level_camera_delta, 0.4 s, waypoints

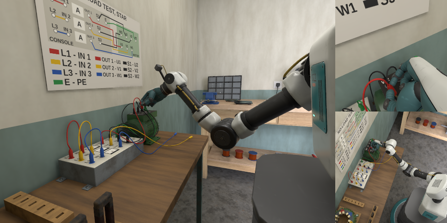R -135 108 808, -68 68 -28, -40 -2 92, 2, tips 17 34 106, 19 56 108, 7 45 63, -11 43 56, -22 42 51. Base. Camera 306, 0 17 99, 100 2 0

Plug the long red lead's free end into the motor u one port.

R493500498496502505498t500507497i501493496m500500500r500500500l500500500 B500500500
